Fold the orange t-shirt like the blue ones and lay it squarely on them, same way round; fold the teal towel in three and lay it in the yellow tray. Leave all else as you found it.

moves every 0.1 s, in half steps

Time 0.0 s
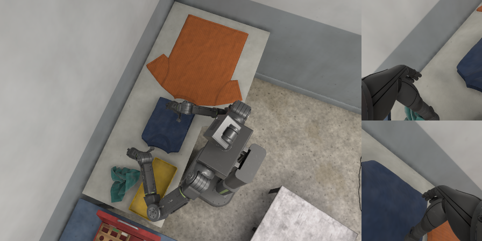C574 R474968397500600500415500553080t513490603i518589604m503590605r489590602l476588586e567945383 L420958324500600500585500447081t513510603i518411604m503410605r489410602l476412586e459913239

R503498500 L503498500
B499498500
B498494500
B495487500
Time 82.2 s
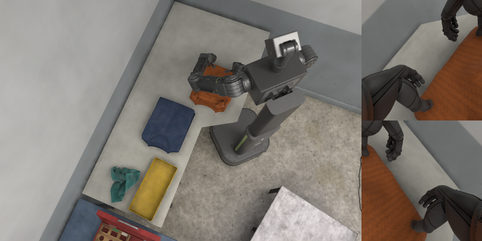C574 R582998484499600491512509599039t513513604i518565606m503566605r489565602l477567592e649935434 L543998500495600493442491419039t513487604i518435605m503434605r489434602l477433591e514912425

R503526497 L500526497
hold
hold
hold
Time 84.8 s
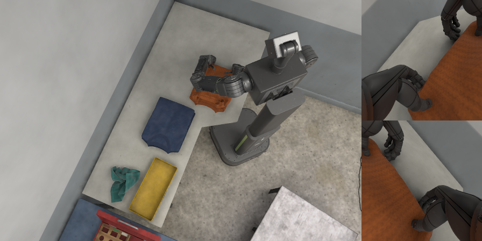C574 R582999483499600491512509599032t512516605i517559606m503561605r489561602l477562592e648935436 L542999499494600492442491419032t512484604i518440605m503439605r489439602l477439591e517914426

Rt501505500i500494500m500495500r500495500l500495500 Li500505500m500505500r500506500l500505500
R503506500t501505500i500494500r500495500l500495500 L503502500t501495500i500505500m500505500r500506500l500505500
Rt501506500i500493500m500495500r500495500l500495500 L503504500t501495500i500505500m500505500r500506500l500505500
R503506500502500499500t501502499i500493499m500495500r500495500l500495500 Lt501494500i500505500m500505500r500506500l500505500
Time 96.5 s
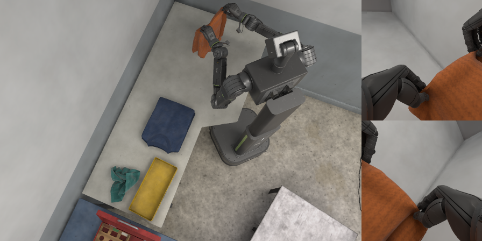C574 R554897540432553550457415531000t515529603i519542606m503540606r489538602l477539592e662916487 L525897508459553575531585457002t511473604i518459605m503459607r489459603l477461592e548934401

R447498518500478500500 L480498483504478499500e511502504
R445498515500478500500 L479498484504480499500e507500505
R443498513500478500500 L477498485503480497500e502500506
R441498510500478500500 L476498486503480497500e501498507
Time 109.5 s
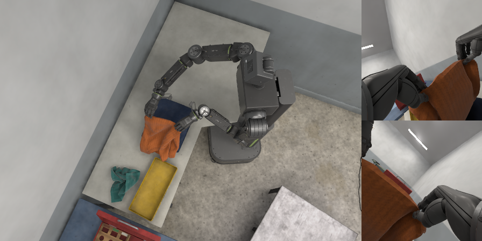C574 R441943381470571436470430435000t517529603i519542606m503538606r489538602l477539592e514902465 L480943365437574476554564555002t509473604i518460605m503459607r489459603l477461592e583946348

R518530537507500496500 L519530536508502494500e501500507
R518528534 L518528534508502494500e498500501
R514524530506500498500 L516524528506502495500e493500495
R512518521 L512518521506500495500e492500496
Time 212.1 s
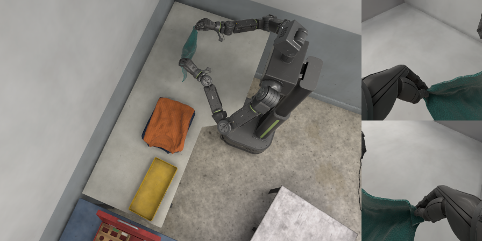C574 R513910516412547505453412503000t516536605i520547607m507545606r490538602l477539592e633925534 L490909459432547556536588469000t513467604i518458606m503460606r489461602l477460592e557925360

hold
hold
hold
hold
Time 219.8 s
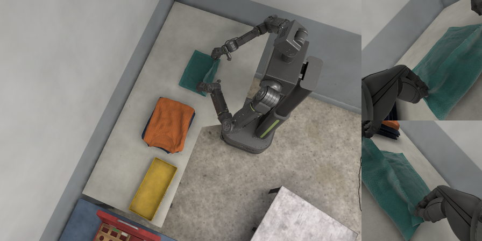C574 R549990505502600500401502514000t516535605i519546607m507545605r490538602l477539592e638927533 L523990446502600499582498443000t513466604i518458606m503460606r489461602l477460592e564931362

R484522506495502473500 L485522507482496476500
R487522506497502471500 L485524507482496476500t506463475
R485524504496502470500 L487524506485496476500
R487524503496504470500 L488524507485496476500i496525486
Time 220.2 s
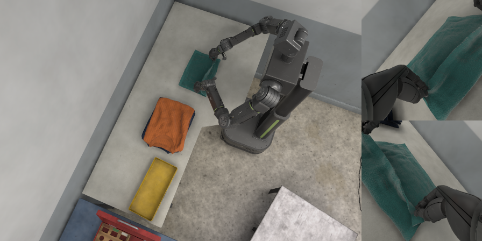C574 R547994506518598497403519515000t516535605i519546607m507545605r490538602l477539592e629927532 L520994447516598490582482446000t513466604i518458606m503460606r489461602l477460592e560930369

R490526503495504473500 L488526505484498477500
R491526502497504474500 L491526505485498479500
R494522502496502480500 L494522502487498482500t506462475m502514492
R496516501497502484500 L498516501491498486500
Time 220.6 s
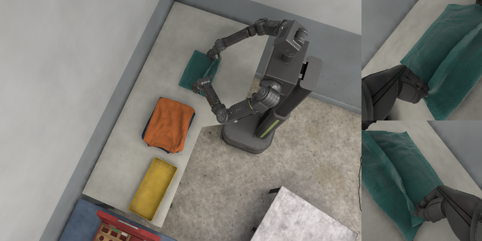C574 R545998506533594494407533516000t516535605i519546607m507545605r490538602l477539592e622927528 L519998447528594482579467449000t513466604i519458606m503460606r489461602l477460592e557929377

L498508501
R500504500 L500504500497500497500
hold
hold
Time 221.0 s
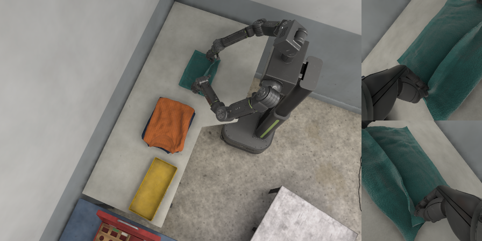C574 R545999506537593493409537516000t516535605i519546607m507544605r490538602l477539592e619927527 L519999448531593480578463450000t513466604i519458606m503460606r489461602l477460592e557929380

hold
R500498500501500502500t504540473i495472486l499501500 L500498500501500502500t506463476m502513492
R498500501501500504500t501529483i497481491m497493495r499506501l499504500 L498498501503500503500t504473485i497516492m501506495r500495501l498495501
R497500503502500506500t498504496i498499498m496506499r499514501l498514501 L497500500504498505500t501497497i499498498m500489500r499485501l497485501
R497500503502500506500t497486499i499513499m498513500r499520500l500522500 L496500501504498507500t500515501i499485501m500482500r500481500l499481500
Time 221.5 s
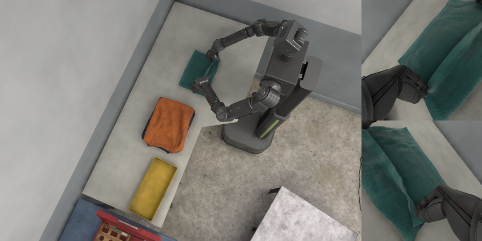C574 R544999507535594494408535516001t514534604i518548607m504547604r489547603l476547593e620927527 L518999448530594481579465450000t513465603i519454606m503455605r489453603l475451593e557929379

R494498502502500506500t498482500i500515499m499514501r500514499 L496500501504500507500t500518501i499482500m500484500r500486500l501481499
R494498502501500507500t499480500i500515498m499513500r501507499l501510499 L496498501504500507500t500520501i498483499m501485499r501492499l503493499
R494498502501500507500t500491500i500506499m499506500r501505500l501504499 L496500501504500505500t500509500i499493499m501493499r501495500l501496499
R496498501501500507500t500498500i500501500m500502500 L496500501504500505500t500502500m500497500
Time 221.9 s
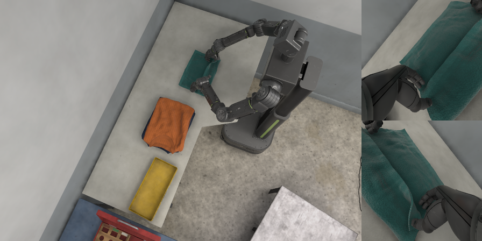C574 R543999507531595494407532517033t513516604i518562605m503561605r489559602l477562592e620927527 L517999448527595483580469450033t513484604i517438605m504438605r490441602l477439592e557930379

R496498501501500507500r500503500 L496500501504500505500i501502500l500498500
R496500501501500507500 L496498501504500507500m500501500r500499500
R497500503501500507500i500499500 L496498501504500507500m500501500
R497500503502500506500 L496498501504500507500
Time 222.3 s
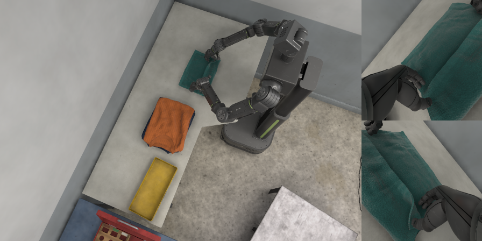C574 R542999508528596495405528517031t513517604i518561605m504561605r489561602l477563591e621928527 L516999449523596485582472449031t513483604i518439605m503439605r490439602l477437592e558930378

hold
hold
R502498499501498502500
R502498499
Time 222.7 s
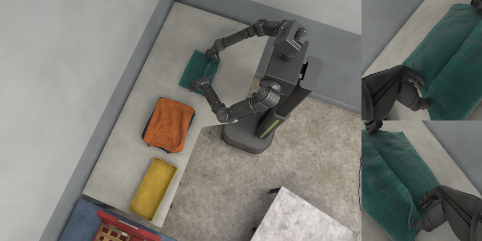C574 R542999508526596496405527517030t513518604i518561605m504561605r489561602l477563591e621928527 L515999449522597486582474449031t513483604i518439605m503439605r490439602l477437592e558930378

hold
hold
R500500500501502504500 L498500501503498503500
R496500501502504509500 L496500501505498506500
R493502504502504514500 L493502504507498512500
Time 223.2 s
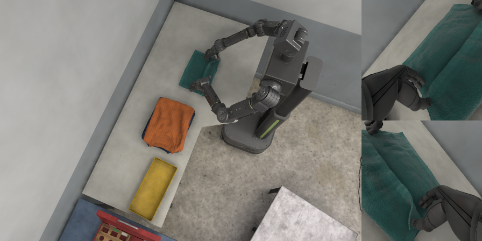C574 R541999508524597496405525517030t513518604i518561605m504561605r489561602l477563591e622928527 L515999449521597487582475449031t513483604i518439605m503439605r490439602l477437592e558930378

R488500505504506520500 L488502505511498517500
R485500507504506523500 L485502504514496520500
R482500507506508526500 L482500507515496521500
R481500508506508526500 L481500508514496523500
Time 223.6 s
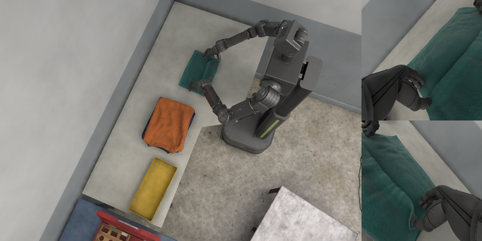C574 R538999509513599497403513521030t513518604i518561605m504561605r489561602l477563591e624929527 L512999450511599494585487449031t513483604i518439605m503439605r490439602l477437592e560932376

R479500509506508526500 L479500509514496523500
R478498511505510522500 L475498510511494519500
R475494513505512519500 L473494512508492516500
R472492513504514515500 L470492514507490515500
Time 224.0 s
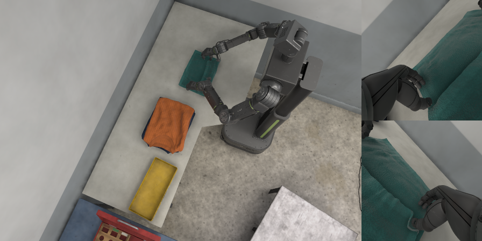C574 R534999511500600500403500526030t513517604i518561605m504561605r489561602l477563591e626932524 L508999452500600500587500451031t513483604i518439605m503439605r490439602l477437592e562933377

R470488517503516513500 L472488516507488512500
R472484516502518509500 L473484515505488509500
R476478515502518506500 L476480515503488503500
R480476514501516502500 L479474515500488500500e485490523
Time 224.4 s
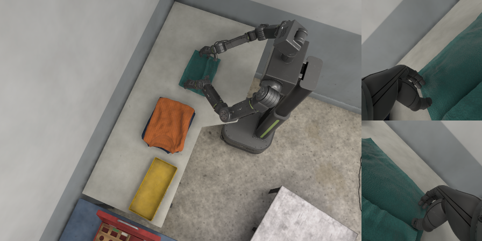C574 R529998514494600502407494535030t513518604i518561605m504561605r489561602l477563591e624933522 L503998455495600503590506457031t513483604i518439605m503439605r490439602l477437592e562933380

R482472513500516500500 L482470515499488498500
R483468511499516498500e477490504 L486468514499490498500
R488466510499514496500e480490507 L489468512499490498500
R492468509499512496500 L492468509499492498500
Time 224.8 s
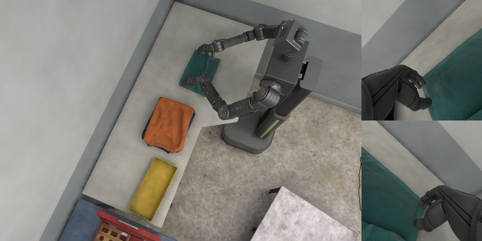C574 R526993516495600502410495543030t513518604i518561605m504561605r489561602l477563591e621932522 L500993458496600502593505463031t513483604i518439605m503439605r490439602l477437592e560932384

R497474505500510497500 L495474507499492498500
R497482503 L498482504
R500490500
hold
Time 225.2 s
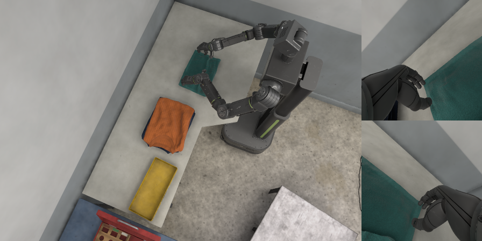C574 R525990517497600502412496547030t513518604i518561605m504561605r489561602l477563591e620931522 L499990459497600501594504466031t513483604i518439605m503439605r490439602l477437592e559931385

hold
hold
B504499500
B514498500
B526496500
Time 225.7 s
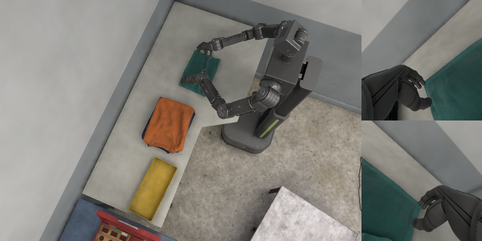C574 R524989518496600502412496547030t513518604i518561605m504561605r489561602l477563591e618931523 L498990459496600502594504466031t513483604i518439605m503439605r490439602l477437592e557931386

B533495500
B531495500
B521497500
hold
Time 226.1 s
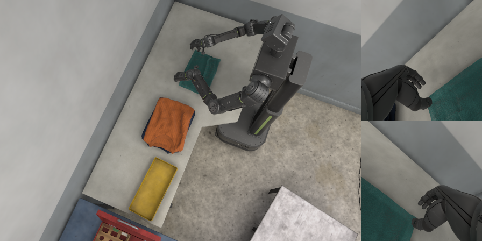C574 R511991525497600502412497547030t513518604i518561605m504561605r489561602l477563591e608931529 L485991467497600501594503466031t513483604i518439605m503439605r490439602l477437592e546931392

hold
hold
hold
hold
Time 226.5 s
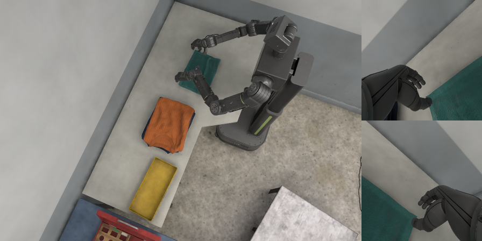C574 R514989524496600502412495547030t513518604i518561605m504561605r489561602l477563591e608931529 L488989465496600502594504466031t513483604i518439605m503439605r490439602l477437592e547931392

hold
hold
hold
hold
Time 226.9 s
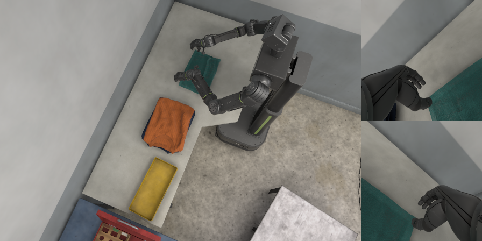C574 R512990524497600502412496547030t513518604i518561605m504561605r489561602l477563591e608931529 L486990466497600501594504466031t513483604i518439605m503439605r490439602l477437592e547931392

hold
hold
hold
R501504502 L500504500
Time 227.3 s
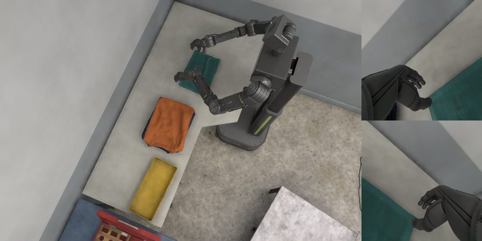C574 R513990524497600502412496547030t513518604i518561605m504561605r489561602l477563591e608931529 L487990466497600501594504466031t513483604i518439605m503439605r490439602l477437592e547931392

R503510503499500498500 L500510497499500498500
R504518505 L500518497
R502526506497502497500 L497524497499500496500
R501530507497502497500 L496530498
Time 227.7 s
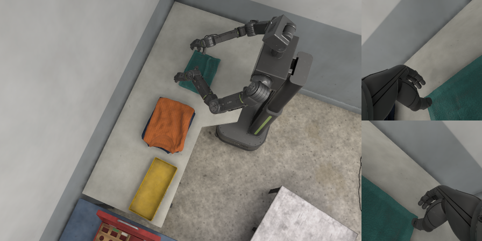C574 R513993525497600501412497547030t513518604i518561605m504561605r489561602l477563591e607932529 L486993466498600501594503466031t513483604i518439605m503439605r490439602l477437592e547931393

R499532508499502496500 L496532498499500496500
R501528507499500496500 L496528498
R501520504 L499520498499500498500
R503512503499500498500 L499512498
